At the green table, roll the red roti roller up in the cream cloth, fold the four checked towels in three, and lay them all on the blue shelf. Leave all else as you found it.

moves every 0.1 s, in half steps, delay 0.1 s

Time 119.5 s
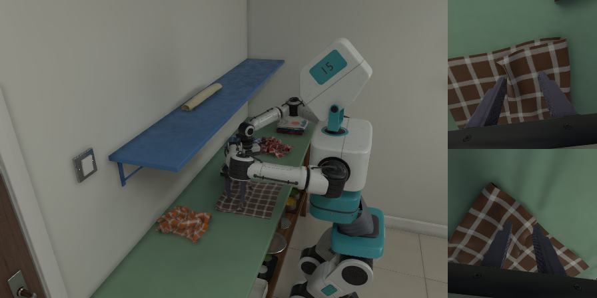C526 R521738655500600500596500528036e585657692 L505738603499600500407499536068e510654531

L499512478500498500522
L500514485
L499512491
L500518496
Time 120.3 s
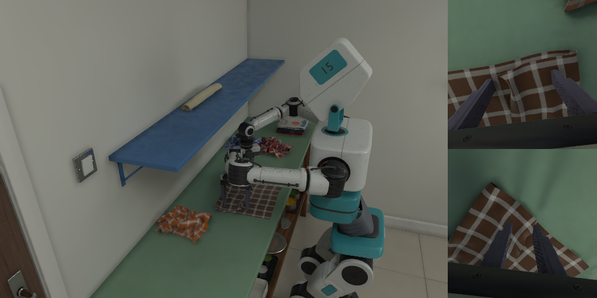C526 R521738655500600500596500528036e585657692 L505745599499600500407499536100e509657527

L500504500500502500508
L497504501
L493504501500500500516
L490502502
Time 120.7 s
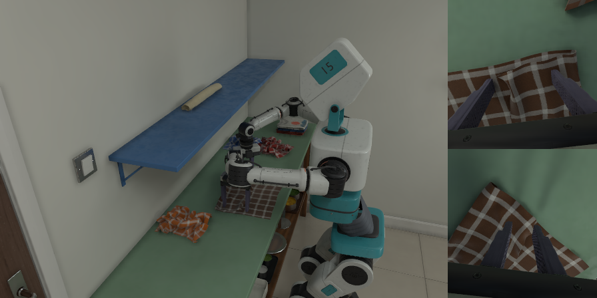C526 R521738655500600500596500528036e585657692 L505746599499600500407499536100e509658527

L490502504502500501519
L492502503
R503498499500502500504 L492502503500500500497
R510496498500506500500
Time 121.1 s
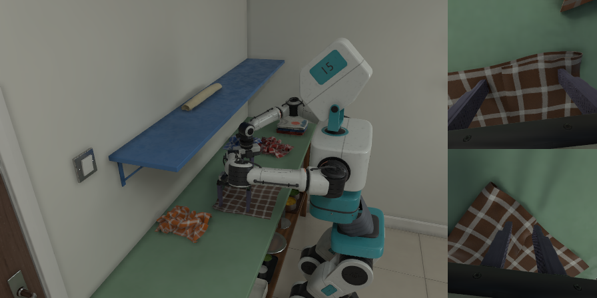C526 R521738655500600500596500528036e585657692 L503746599499600500407499536123e509658527

R521494496500512500500 L497500501501500503490
R533492494500518500500e521488513 L497492501501500503490e502486496
R540490493500522500500 L500480500500500500509
R543490490500526500500 L507466499
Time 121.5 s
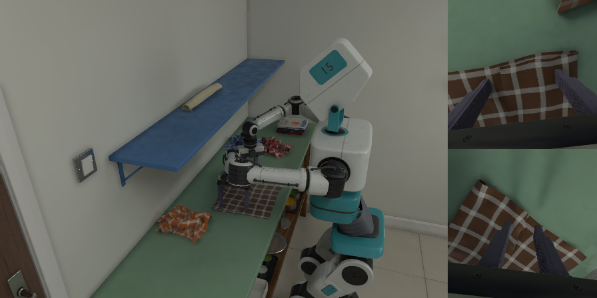C526 R527736654500600500598500517040e588656694 L502745600498600500407498536113e509657527

R548492490498526499500 L514458493501500498460
R548494490498524499500 L523462486499500497460
R546496489501524498500 L534470482498500499460
R547498487501522498500 L550482475500500500460
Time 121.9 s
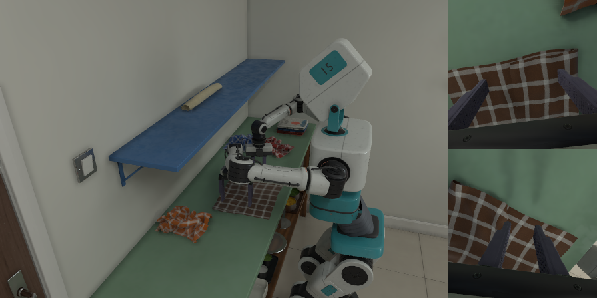C526 R537735651499600500600501498040e594655697 L506737598500600500407500536122e509653525

R549500488501522498500 L561490469500500500460e501480472
R549504488498522499500 L569494466498500499460e501484477
R546506489498520499500 L568498468499500497460e501488481
R546506489501520498500 L567504470499500497475
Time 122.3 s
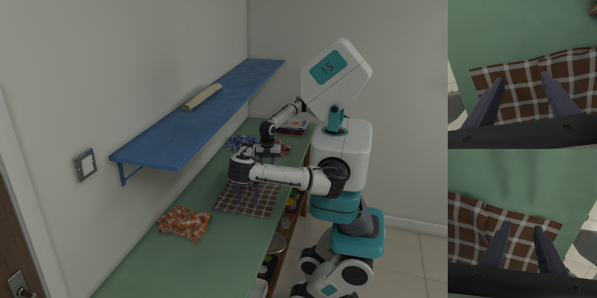C526 R547735648499600499598501481040e600655700 L520735591499600500407499536055e509649519

R545506486501518498500e518496508 L564506471
R542508487500516500500 L559508473
R537508490500514500500 L551510478
R529508493499512497500 L539512484
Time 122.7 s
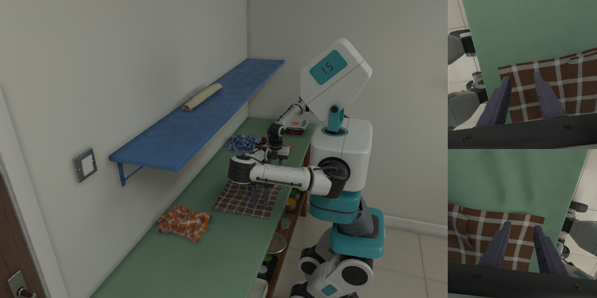C526 R556737646499600500595501469040e604655702 L533736585499600500407499536040e509648517

R519506495499508497500 L529510488
R510504496 L516504494500500500500
hold
hold
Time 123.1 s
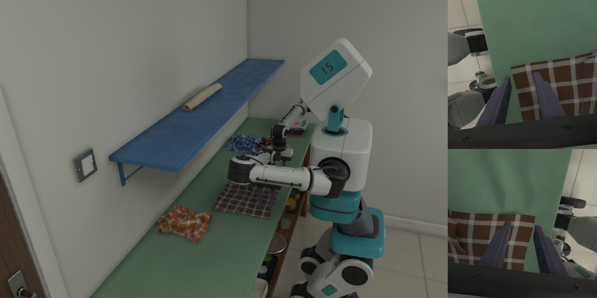C526 R560738644500600500593500464040e606656702 L538738582499600500407499536040e509648517

hold
R499506502 L500506500
R499512502 L498512499
R501518503 L498520499
R502522501 L496522500501500498500
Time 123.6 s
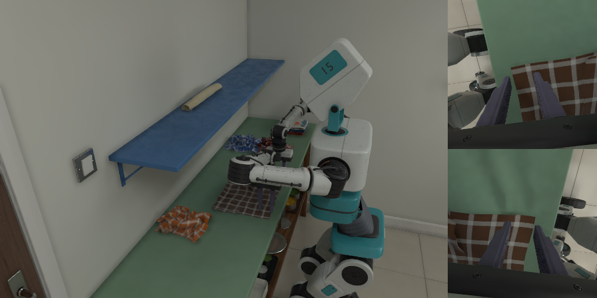C526 R560739645500600500593500464040e606656702 L538739582499600500407500536040e509649517

R500524500 L496524500
R499522502 L496524500e499504502
R499518502 L497518501e501504509
R499512502 L499510502
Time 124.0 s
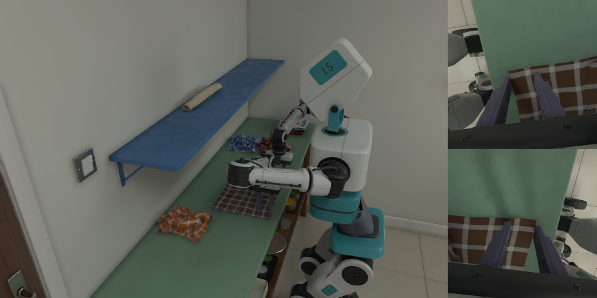C526 R560744645500600500593500464040e606659702 L537744582500600500407500536040e509652517

L500506500
hold
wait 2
R500502500 L500502500
R500504500 L500504500
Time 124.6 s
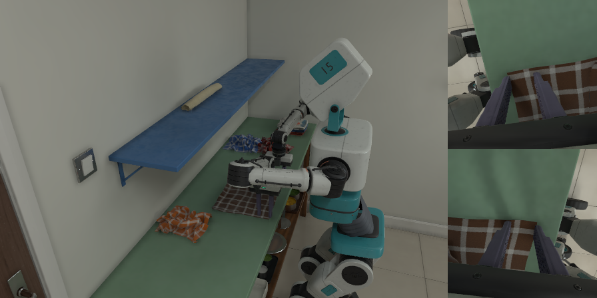C526 R560745645500600500593500464040e605659702 L537746582500600500407500536040e509653518

R500506500 L500506500
R500508500502500501496 L500506500500500500496
R498508499 L498506499
R497508501500500500490 L497506501500500500490
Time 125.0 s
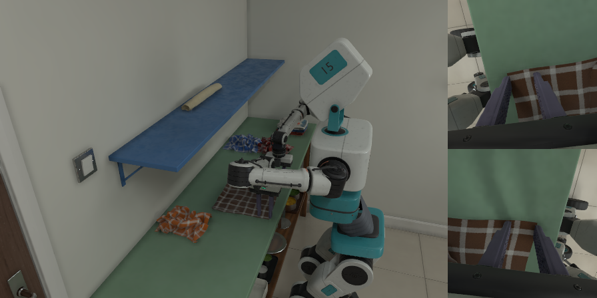C526 R560746645500600500593500464040e605660702 L537746582500600500407500536040e509653518

L495506502500500500490
R495506502498500499493 L496506500498500499494
L496506500
R495504502500500500496 L496504500500500500495
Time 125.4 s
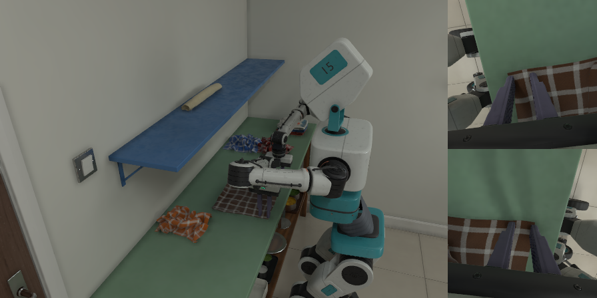C526 R560746645500600500593500464026e605660702 L537746583500600500407500536027e509653518

L495506502
R495504502500500500495 L496506500500500500495
L495504502
R495504502500500500496 L493506501500500500495
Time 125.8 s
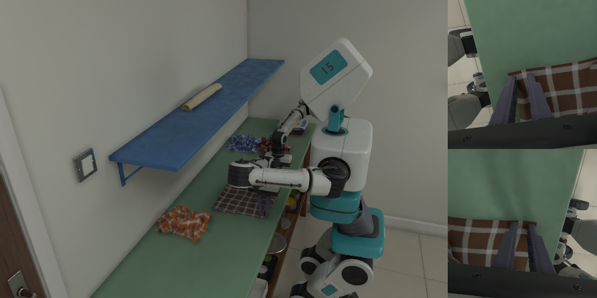C526 R559746645500600500593500464018e605660702 L536746583500600500407500536019e509653518

R494504504
R494504504500500500496 L493506501500498500495
L490504502
R494506504502500501495 L490506502500500500494
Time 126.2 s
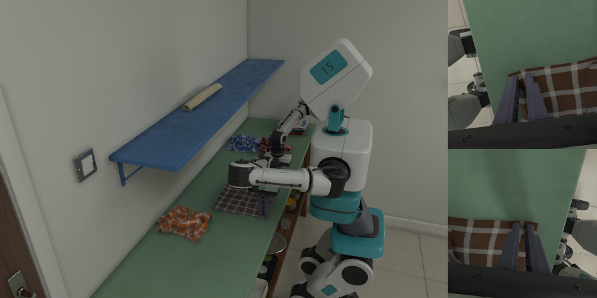C526 R558746646500600500593500464010e604660702 L536746583500600500407500536013e509653518

R491506505501500503495 L490506502500500500494
R492504503 L490506502500500500495
L490506502499500502495
L493506501499500502495
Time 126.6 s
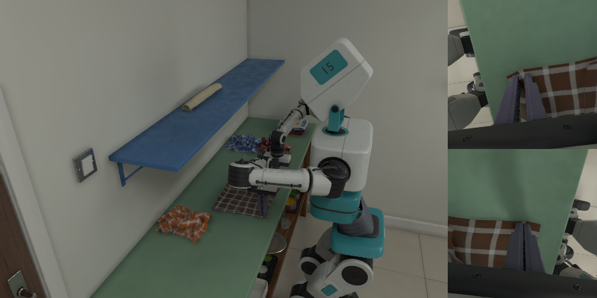C526 R558746646500600500593500464001e604660702 L535746584501600500407501536010e508653518

R495506502500500500500
L494506500
hold
hold
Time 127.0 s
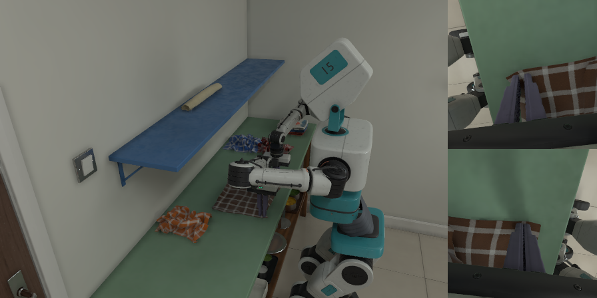C526 R558746646500600500593500464001e604660702 L535746584501600500407501536009e508653518

R495498502
R495492502501502503528
R494490498
R494492493500500500540
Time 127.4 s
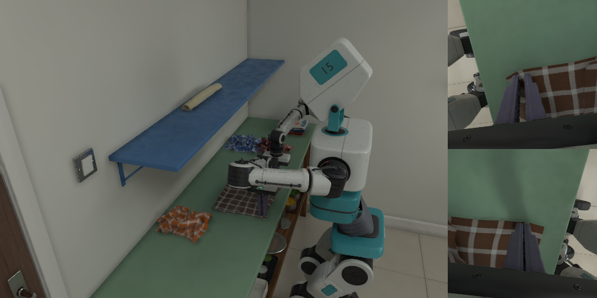C526 R557745646499600500593501464002e604659702 L535746584501600500407501536009e508653518

R492496492500500500540
R492500492500500500526
R492502492
R495504496
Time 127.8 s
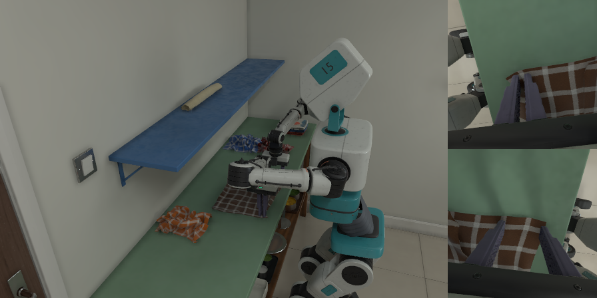C526 R555744644499600500593501464061e602659701 L535746584501600500407501536009e508653518

R496506498
R498508499
hold
hold
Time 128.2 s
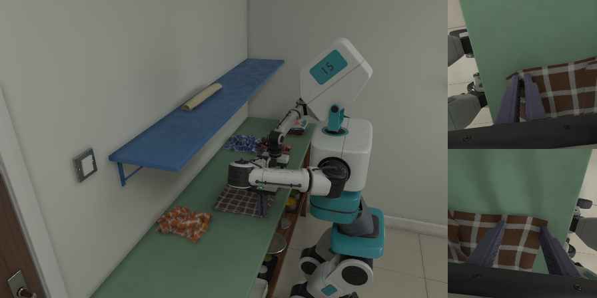C526 R555746644499600500593501464061e601660701 L535746584501600500407501536009e509653518

hold
R500502500
R499506502
R499508502
R500508500
R500510500500500500497
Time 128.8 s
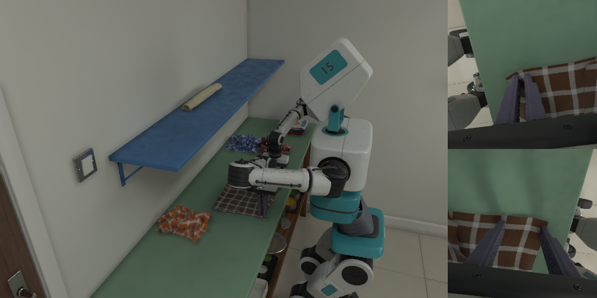C526 R555746644499600500593501464061e601660701 L534746584501600500407501536009e509653518

R500510500500500500490
R497508501500500500494
hold
R495508502500500500490
hold
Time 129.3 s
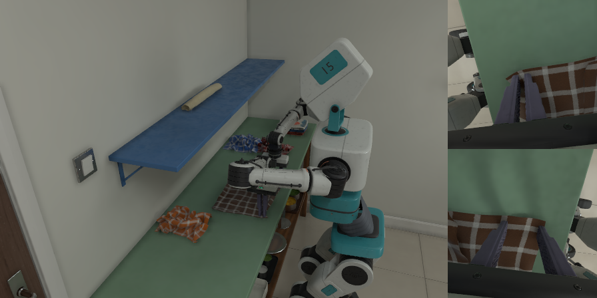C526 R555746644500600500593501464054e601660700 L534746584501600500407501536009e508653518

R497508503500500500490
R497508503
R495508502500500500496
R495508502
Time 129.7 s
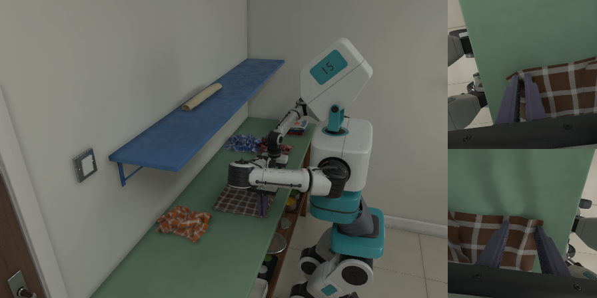C526 R554746644500600500593500464045e600660700 L534746584501600500407501536009e508653518

R495508502500500500495
hold
R495508502500500500495
hold
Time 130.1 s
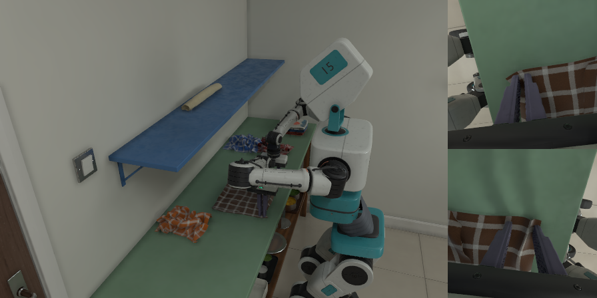C526 R554746645500600500593500464037e600660700 L534746584501600500407501536009e508653518

R495508502500500500494
R494508504
R495506502499500502496
R494508504
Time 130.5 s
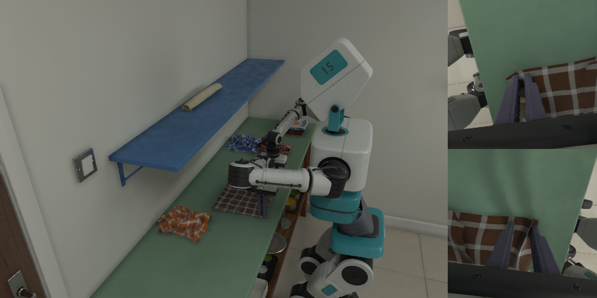C526 R553746645500600500593500464027e600660700 L534746584501600500407501536009e508653518

R495508502500500500494
R494508504
R495508502500500500495
R492508503
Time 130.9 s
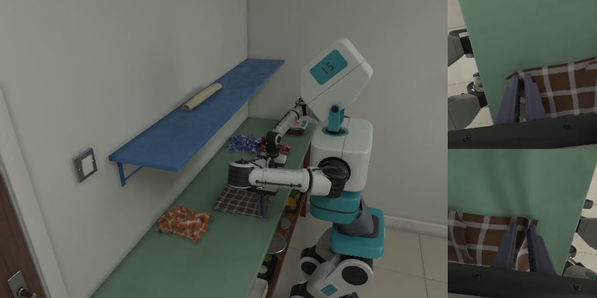C526 R552746645500600500593500464018e600660700 L534746584501600500407501536009e508653518

R494508504500500500495
R492508503
R492508503502500501494
R490506504501500503494
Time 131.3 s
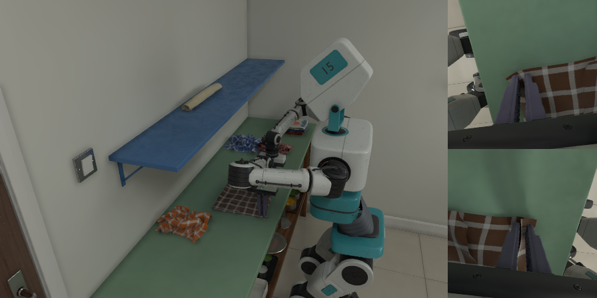C526 R552746645500600500593500464011e599660700 L534746584501600500407501536009e509653518

R489506506
hold
R494508504
hold
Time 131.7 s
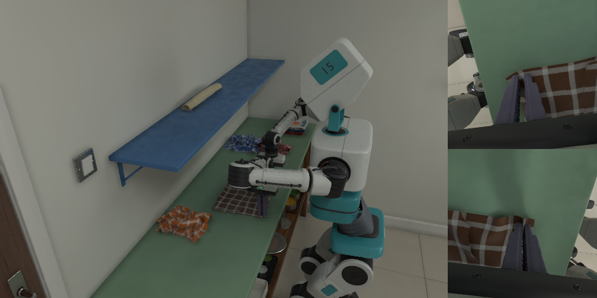C526 R551746645500600500593500464003e599660700 L534746584501600500407501536009e508653518

hold
R491492505 L491492501
R490478504500500500500 L487476501
R490466504 L483462504502498501500
R485460505 L482456506
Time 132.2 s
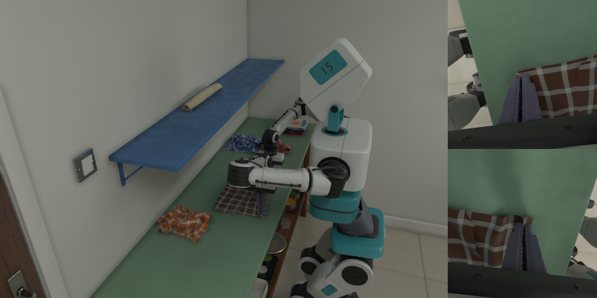C526 R549743646500600500593500464003e599659700 L533743584500600500407500536003e509652517

R481462505 L475454507
R476464505 L468454508
R471466507 L463456510
R467470510 L460460513
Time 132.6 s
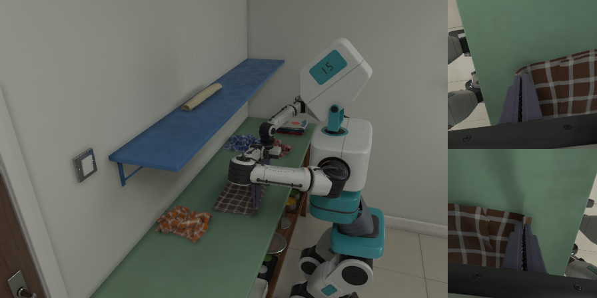C526 R545735647500600500593500464003e598656699 L527732586500600500407500536003e509648515

R465480511 L455472514
R462488512501500498500 L453484515e502490505
R460494511500500496500 L451494514497500497500
R458498513498500495500 L450498516496500494500
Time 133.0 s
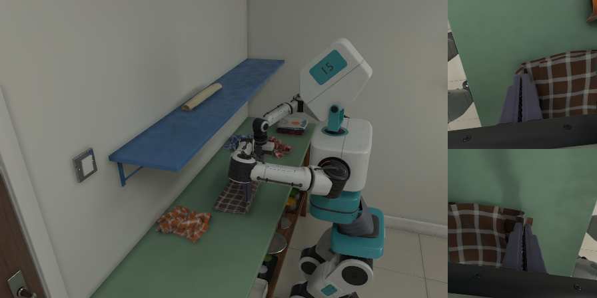C526 R537730650501600500593499464003e595654697 L517727589501600500407501536003e510645515

R458500513498500490500e466496479 L449500518497500492500
R460500513497500488500 L447500517496500490500
R460502511496500490500 L448504515497500488500
R462508512496500490500 L452508516496500490500
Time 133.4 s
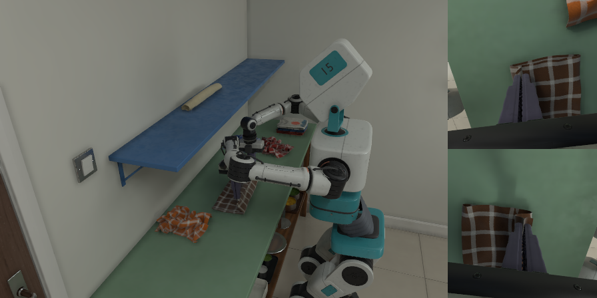C526 R528730652509600497593491464003e587654693 L506727592509600496407509535003e509648520

R465512511496500490500 L454518515496500490500
R467518510496500490500 L454526515496500490500
R469524511498500490500 L457534514497500492500
R472528510498500490500 L462536512497500492500
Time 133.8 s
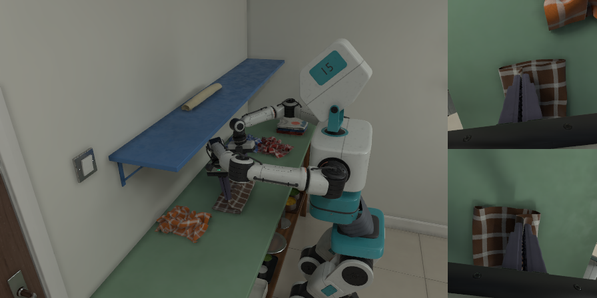C526 R520733655517598493592481464003e579657687 L496731596518598493408519535003e510654529

R475528507497500492500 L468536508496500494500e510524543
R480526507498500495500 L475534507498500495500
R484522506499500497500 L482528507499500497500
R490518504501500498500 L488522503499500497500
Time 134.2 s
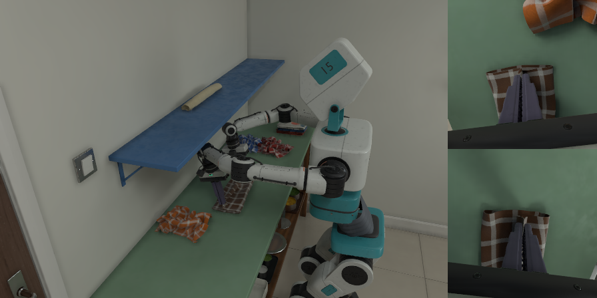C526 R515739657523597491590475465003e572661681 L490739598524597491410525535003e512661539

R493510501 L493510501
R498504499 L497504501
hold
hold
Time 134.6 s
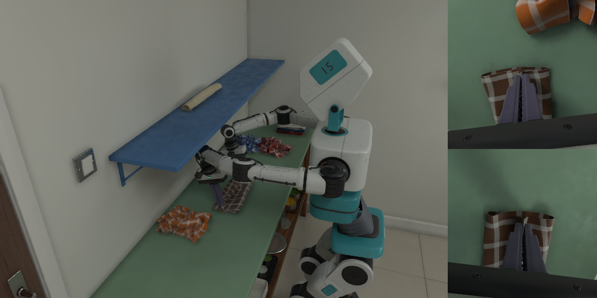C526 R514741657524597491590475465003e570663679 L488741598524597491410526535003e513664543

hold
R497500501498500499520 L497500501500500500521
R492500503498500499540 L493500501500500500540
R488500503500500500540 L487500505500500500540
R484498506500500500540 L484500506500500500540
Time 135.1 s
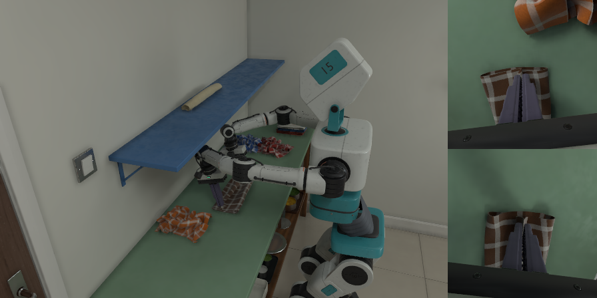C526 R514741657524597490590474465009e570663678 L488741599524597491410526535004e513664543

R482496507500500500526 L482496507500500500531
R482492507 L482492507501500503500
R482482506503500508500 L483482508502500510500
R483472504506500518500 L484472506506500518500
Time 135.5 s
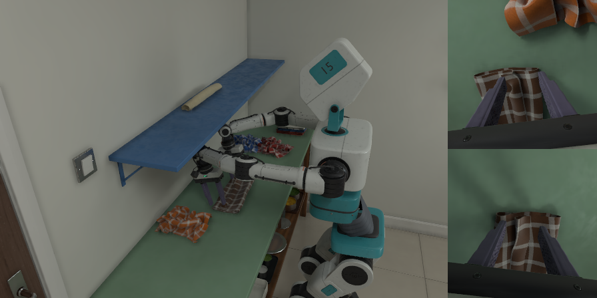C526 R510740659524597490590474465057e567664675 L484740600524597491410525535057e515665549

R485466505508500523500e527464533 L493466506508500523500
R485468505510500524500 L503468508510500524500e482454440
R487484501508500523500 L507484509508500521500e490464452
R487500501507500520500 L508500508507500518500e493478465
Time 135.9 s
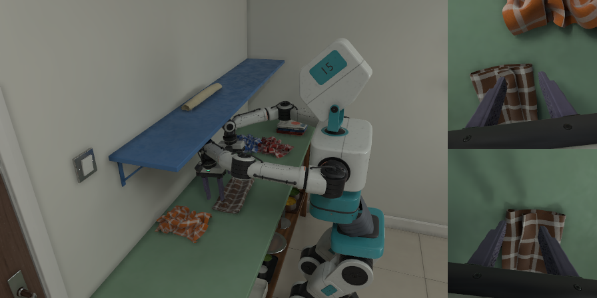C526 R506733660509599496593490464057e572657681 L482734602508600496407509536057e511657538

R491506501 L507506505504500510500
R496502498501500503500
hold
hold
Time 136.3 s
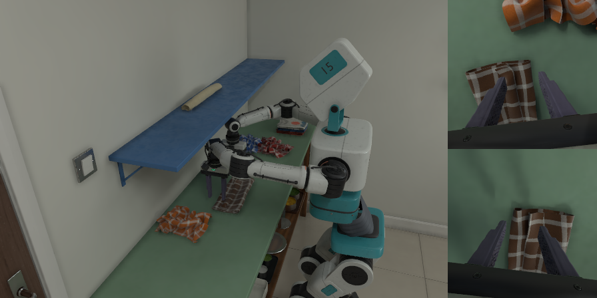C526 R504733660500600500593500464057e575656683 L483733603499600500407499536057e511654534

hold
hold
R510500496500500500494 L514502497500500500494
R523502492 L528502495
R531502487 L537502490
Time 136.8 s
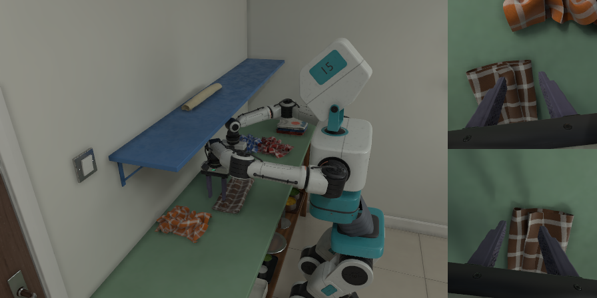C526 R505734659500600500593500464057e576656684 L485734603500600500407500536057e510654533

R535504484 L542504487501502498500
R537508483 L546508489
R538512481 L548512490
R540520482 L547518487e499492487
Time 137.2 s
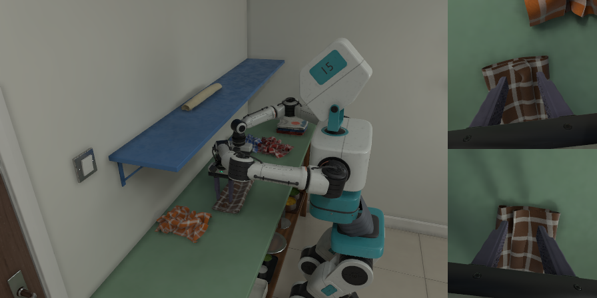C526 R513735656500600500593500464051e580656688 L494735600500600500407500537051e510653528

R537526483 L542526487e499498487
R524530489 L527530492
R510532496 L512532497
R503530499 L504528500
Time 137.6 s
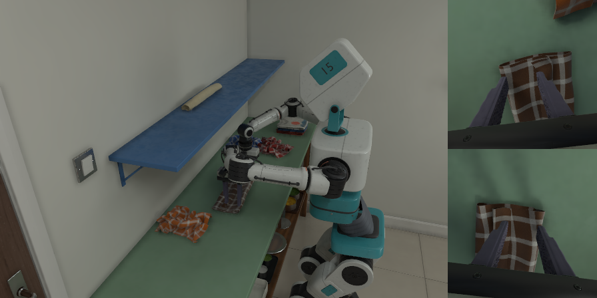C526 R520740653500600500593500464051e583658691 L502740598500600500407500537051e509653526

R500524500 L502524501
R500514500 L500514500
hold
hold
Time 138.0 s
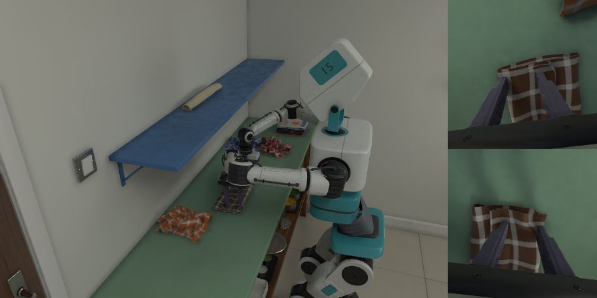C526 R520745652500600500593500464050e583660691 L503745598500600500407500536051e509656526

hold
R502502501 L500502500
R500506500 L500506500
R500508500 L500508500
R500508500 L500508500
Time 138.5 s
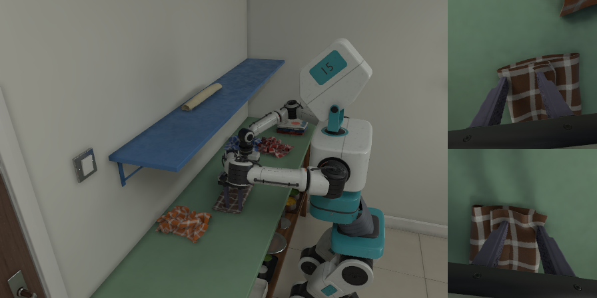C526 R520745653500600500593500464050e583661691 L503745598500600500407500537051e509656526

L500510500
R503508499
R500510500500500500494 L500508500500500500494
L498508499
R497510501500500500490 L497508501500500500490
L495508502
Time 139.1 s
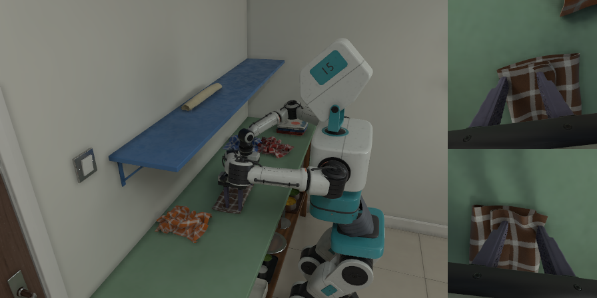C526 R520745653500600500593500464050e583661690 L503745598500600500407500536051e509656526

R497508503500500500492 L495510502500500500492
R495508502
R494508504500500500496 L494508500500500500496
R492508503 L493510501
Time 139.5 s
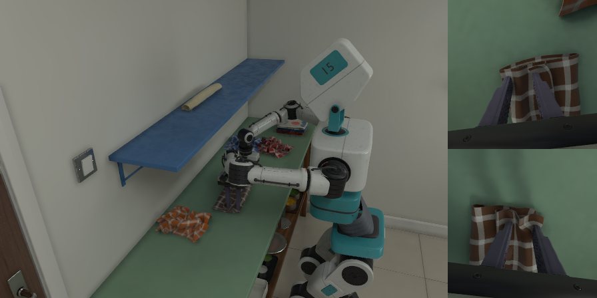C526 R520745652500600500593500464032e582661690 L502746598500600500407500536033e509656527

R494508504500500500495 L493510501500500500494
R492508503 L491510501
R494508504499500502495 L491510501500500500495
R491510505 L491510501
